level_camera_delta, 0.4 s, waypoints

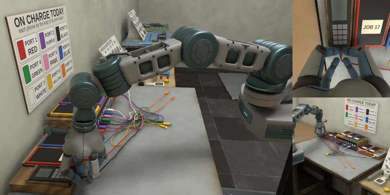R -172 486 524, -10 99 1, 77 7 64, 24, tips 0 -23 157, 21 0 156, 0 20 156, -21 0 156. Base. Camera 530, 0 42 91, 100 0 0

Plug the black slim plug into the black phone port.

R510477498500500500508t500498501i503500501m500506501r496500501 B500500500
